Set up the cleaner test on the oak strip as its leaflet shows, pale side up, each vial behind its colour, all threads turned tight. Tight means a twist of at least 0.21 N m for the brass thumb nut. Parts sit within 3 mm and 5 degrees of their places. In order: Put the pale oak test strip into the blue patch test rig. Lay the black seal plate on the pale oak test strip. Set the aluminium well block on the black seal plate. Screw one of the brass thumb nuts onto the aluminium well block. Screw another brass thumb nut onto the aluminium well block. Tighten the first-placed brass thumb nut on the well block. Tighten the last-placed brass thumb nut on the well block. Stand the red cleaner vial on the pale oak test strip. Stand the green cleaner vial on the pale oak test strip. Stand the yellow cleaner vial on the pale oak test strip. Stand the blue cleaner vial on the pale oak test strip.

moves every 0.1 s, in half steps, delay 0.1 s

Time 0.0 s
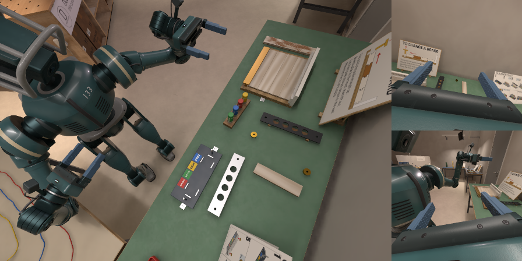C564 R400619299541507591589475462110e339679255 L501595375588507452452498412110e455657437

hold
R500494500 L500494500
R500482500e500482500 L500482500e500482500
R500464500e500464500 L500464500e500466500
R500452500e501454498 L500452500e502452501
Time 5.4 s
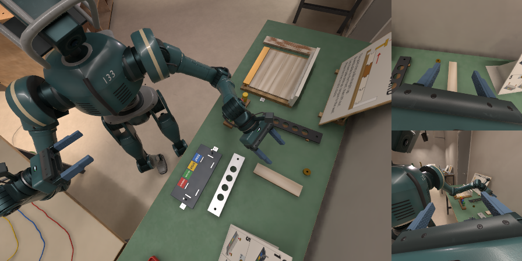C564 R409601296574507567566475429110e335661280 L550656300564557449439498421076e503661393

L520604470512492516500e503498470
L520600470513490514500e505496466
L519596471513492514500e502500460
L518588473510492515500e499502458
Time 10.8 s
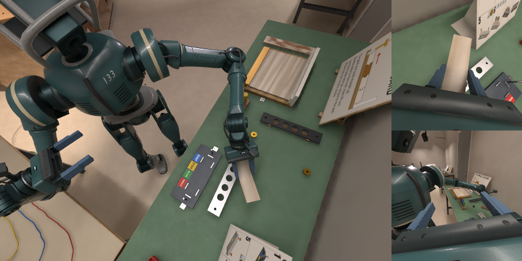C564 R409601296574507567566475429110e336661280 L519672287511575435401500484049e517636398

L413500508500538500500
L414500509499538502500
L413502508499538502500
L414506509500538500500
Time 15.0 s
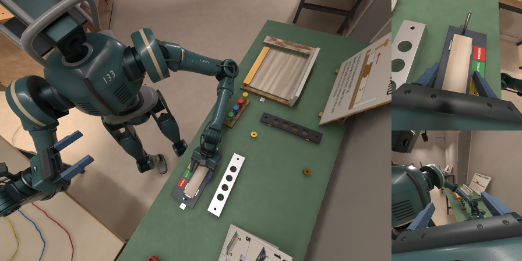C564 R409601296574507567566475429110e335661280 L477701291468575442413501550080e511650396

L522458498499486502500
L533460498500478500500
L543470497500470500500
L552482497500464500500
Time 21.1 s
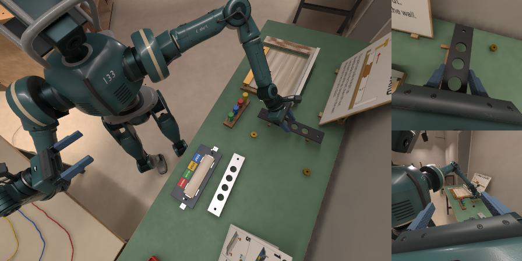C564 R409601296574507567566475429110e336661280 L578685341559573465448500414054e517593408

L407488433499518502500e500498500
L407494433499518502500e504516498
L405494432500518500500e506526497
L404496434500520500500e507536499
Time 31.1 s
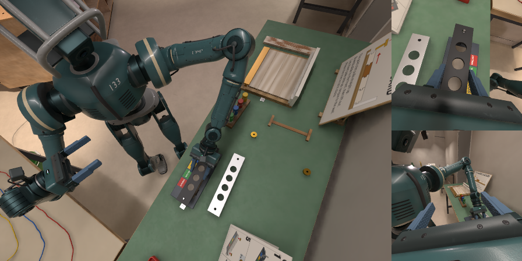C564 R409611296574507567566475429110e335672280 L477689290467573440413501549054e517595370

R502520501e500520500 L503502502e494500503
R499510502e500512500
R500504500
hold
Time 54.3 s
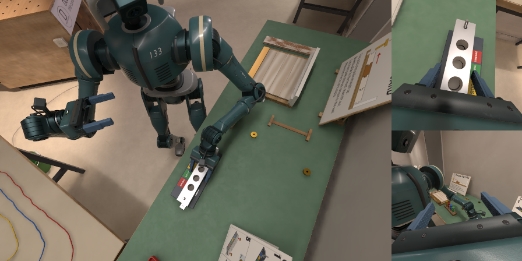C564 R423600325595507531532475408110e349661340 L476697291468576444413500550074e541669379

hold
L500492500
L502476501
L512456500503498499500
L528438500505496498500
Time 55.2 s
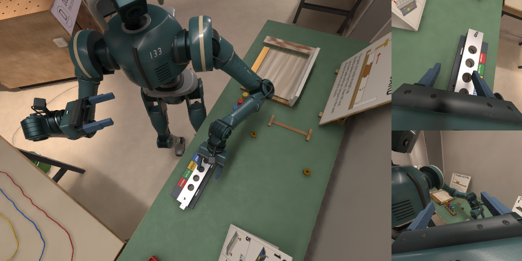C564 R423600325595507531531475408110e349661340 L493682291475583449410500543074e551659376

L615508503520486493500
L620512504520484493500
L617514504518484492500
L617516504518486492500e523464516
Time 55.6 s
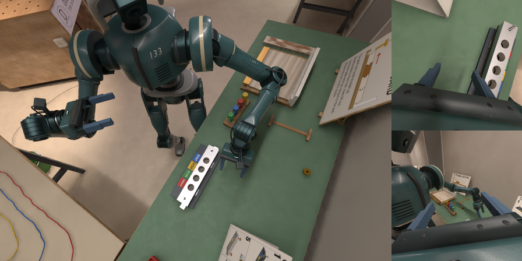C564 R423600325595507531531475408110e349661340 L517684292484590459406498533074e559648381

L617514504520486493500
L616514506520484493500
L618514507520484493500
L618514507520486493500
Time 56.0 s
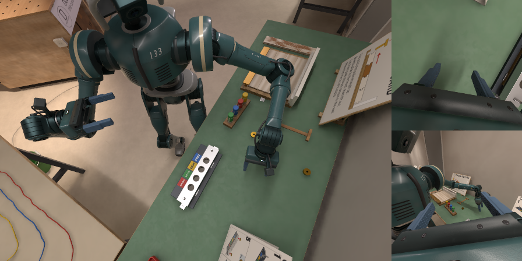C564 R423600325595507531531475408110e349661340 L542687293492595471403498522074e563642383

L617514504519486495500
L614514505519484495500
L618514507521484496500
L616512506521486496500
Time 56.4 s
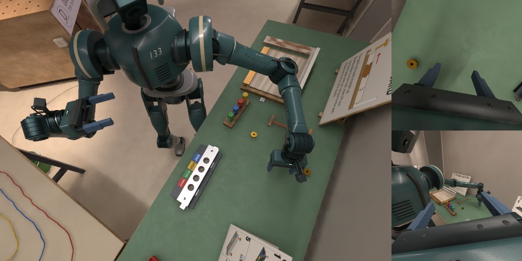C564 R423600325595507531531475408110e349661340 L567690295496599484401498511074e563639378

L612512506519486495500
L607512506519486495500
L591508506516488495500
L565506503511492497500
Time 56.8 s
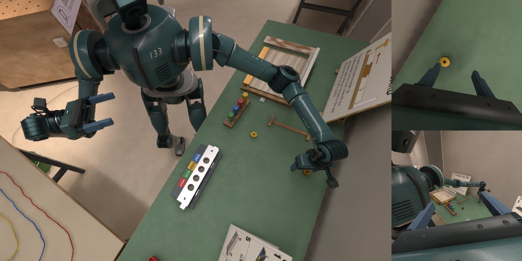C564 R424600325595507531531475408110e349661340 L589692296498600498400498501074e561638367

L538504501506496497500
hold
hold
hold
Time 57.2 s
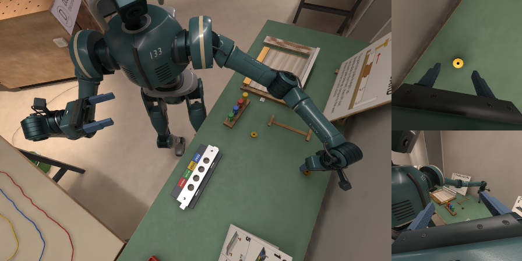C564 R423600325595507531531475408110e349661340 L593693296499600500400499500074e559638363

hold
L498514499500498500476
L497528498
L495544497
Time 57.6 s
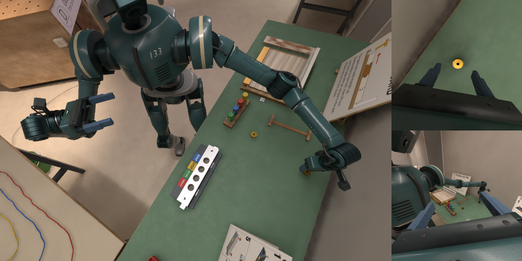C564 R423600325595507531531475408110e349661340 L593696296499600500400499499063e559639363

L497548498
L497544501
L502528501
L500516500
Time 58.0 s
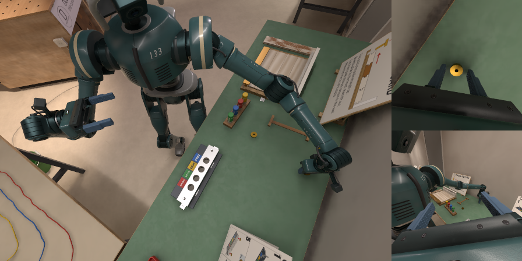C564 R423600325595507531532475408110e349661340 L593704296499600500400499498050e557642361

hold
hold
hold
L500500500498500499466
hold
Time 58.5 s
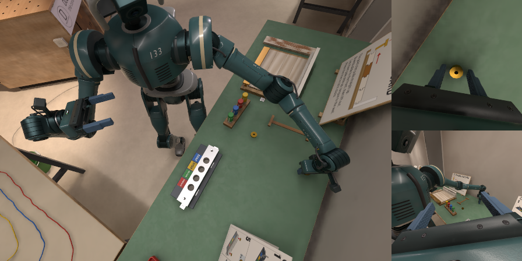C564 R423600325595507531532475408110e349661340 L593705295499600500400499499049e557642361

hold
L500498500
hold
hold
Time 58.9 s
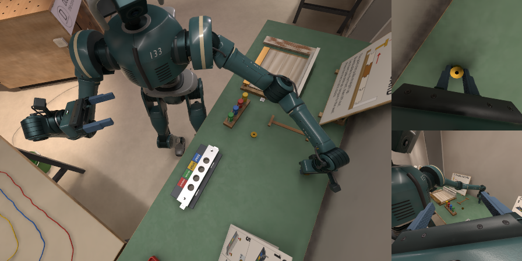C564 R423600325595507531532475408110e349661340 L593705296500600500400500499028e557642362

hold
hold
L496490500
L489478499500502500500
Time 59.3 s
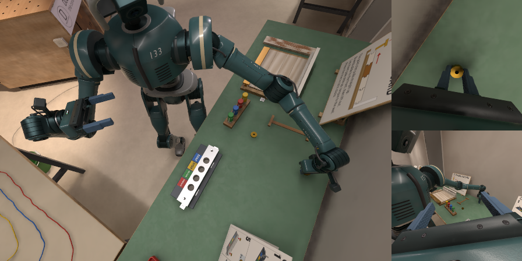C564 R424600325595507531532475408110e349661340 L592704296500600500400500499027e557642362

L470466492500508500500e504502509
L448462486502514501500
L426466481502520501500
L412474480500524500500
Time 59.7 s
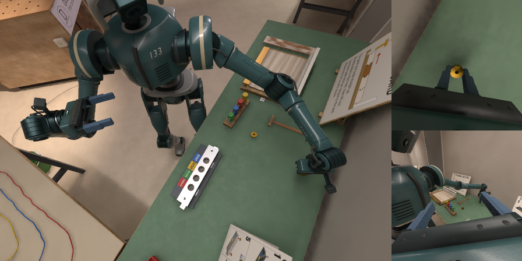C564 R423600325595507531532475408110e349661340 L582697293500600500400500508027e558642364

L402480479500526500500
L398484477501528503500
L395486475501528503500
L393486474501528503500
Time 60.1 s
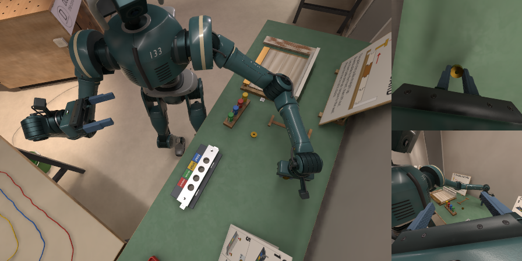C564 R424600325595507531532475408110e349661340 L561693288500600500404500528027e557644364

L395486475500528500500
L395486475499528502500e472520468
L395486475499528502500e468522463
L396486476502528501500e464518459
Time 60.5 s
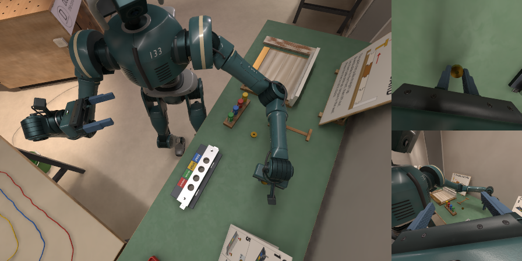C564 R423600325595507531532475408110e349661340 L539690283500600500412500547027e551648357

L394484476500528500500e461514455
L396484476500528500500e464502454
L394486476499528502500e466494451
L395486475499528502500e465486448
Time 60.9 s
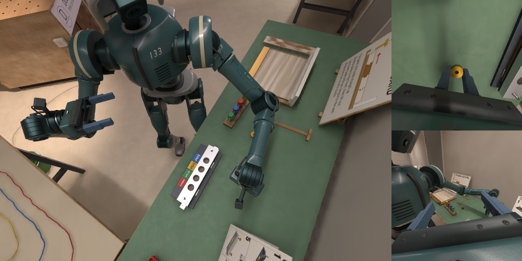C564 R423600325595507531532475408110e349661340 L517687278501600500423500564027e543649347

L396486476500528500500e461484448
L395484475500530500500
L394486476501530503500e447486447
L396486477501528503500e446480449
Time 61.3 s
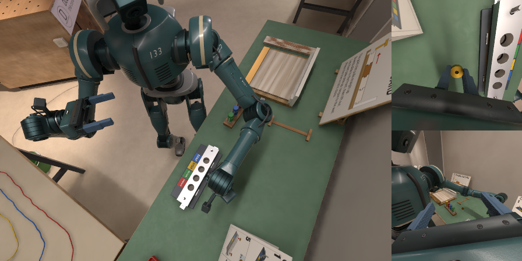C564 R423600325595507531532475408110e349661340 L495684273500600500439500579027e533646336

L398486477500526500500
L396486476498528499500
L401486476500528500500
L409486478499524502500
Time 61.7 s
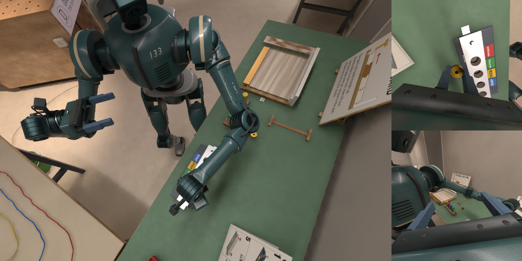C564 R423600325595507531532475408110e349661340 L473681268501600501456500590027e519642326

L429490483499518502500
L453494489498512499500
L478496494500506500500
hold
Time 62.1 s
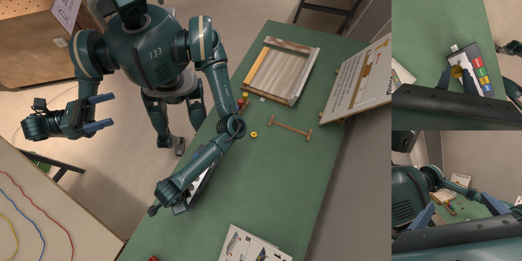C564 R423600325595507531532475408110e349661340 L462680266501600500465500594027e510640322

hold
hold
hold
L499504502
L500508504
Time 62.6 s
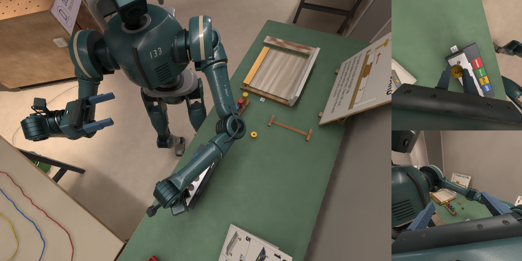C564 R423600325595507531531475408110e349661340 L462680266500600500465500594027e510640322

L500512504
L498512503
L498512503499500502500
L498510503
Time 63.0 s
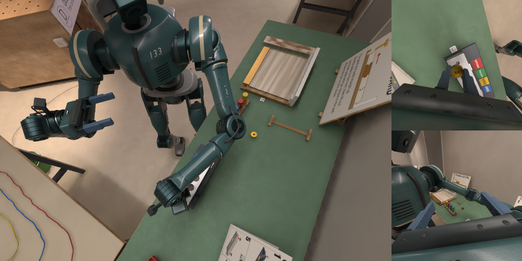C564 R423600325595507531532475408110e349661340 L462682267500600500465500594027e511641323

L499510502
L499512502
L500512500
L500512500
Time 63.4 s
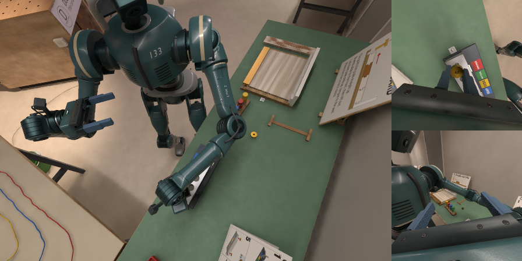C564 R423600325595507531532475408110e349661340 L462684267500600500465500594027e511642323

L500510500
L500512500
L500512500
L500512500
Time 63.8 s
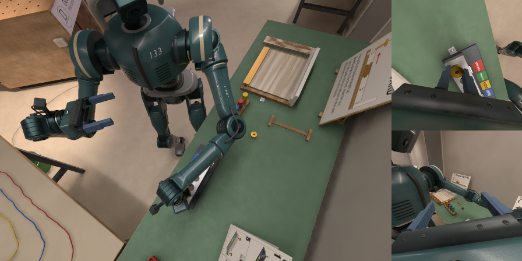C564 R423600325595507531532475408110e349661340 L462687267500600500465500594027e511643324

L499510502
L499512502
L499510502
L499506502
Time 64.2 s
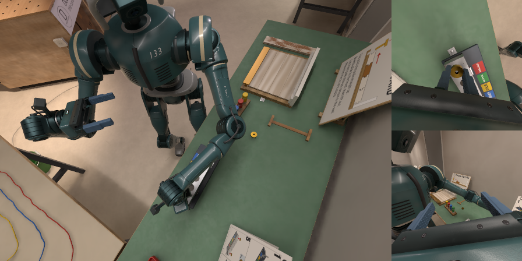C564 R423600325595507531532475408110e349661340 L462689267500600500465500594027e511644324

L500500500
L499500502
hold
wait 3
L499500502500502500517
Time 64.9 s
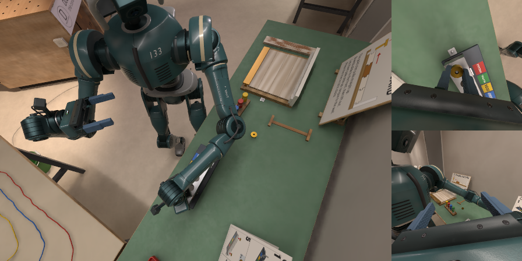C564 R423600325595507531532475408110e349661340 L462689267500600500465500594027e511644324

hold
hold
hold
L500496500
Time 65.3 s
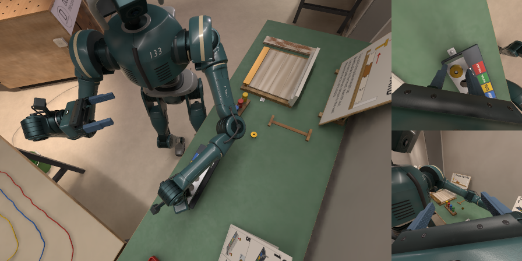C564 R423600325595507531532475408110e349661340 L462689267500600500466500594044e511644324

L500482500
L500466500
L501446498
L501436498
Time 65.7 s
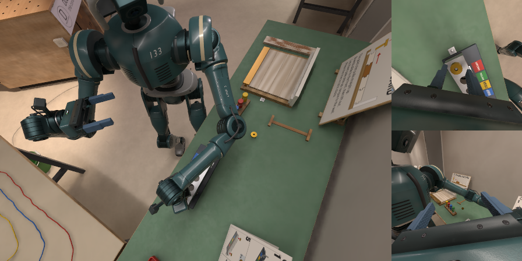C564 R423600325595507531532475408110e349661340 L462683267500600500466500594044e511641323

L501444498
L500466500
L500484500502498501500
L500494500
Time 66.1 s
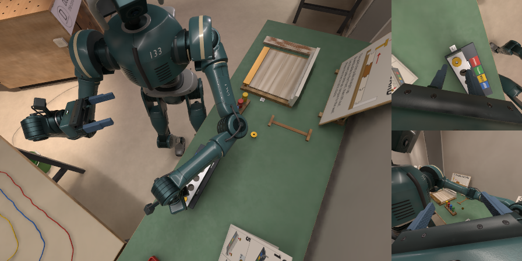C564 R423600325595507531532475408110e349661340 L462674267499600500465500594044e511637321

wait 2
B500500501
B499499507
B497497518
B494496530
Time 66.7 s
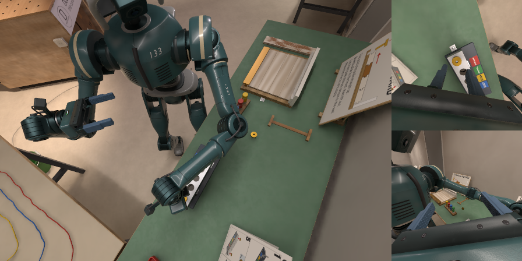C564 R424600325594507532533475409110e350661338 L463674267499600500464499593044e513637323

B492494540
B490493550
B489491559
B488490567
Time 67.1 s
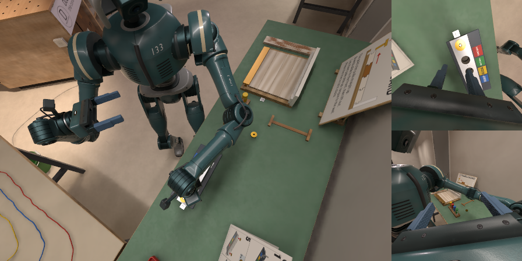C564 R432600327590507544544475414110e357661331 L478674276499600500452499588044e520638339

B487489571
B486488577
B486488579
B486488582
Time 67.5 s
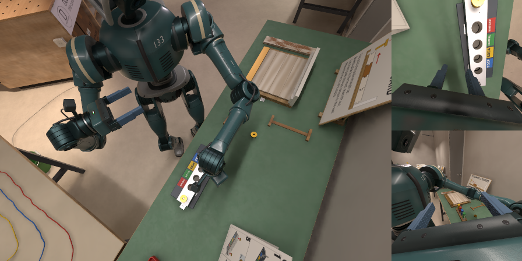C564 R443600334578507562562475425110e370661321 L499674293499600500435499576044e527638365

B486488580
B485488579
B486489574
B487490569
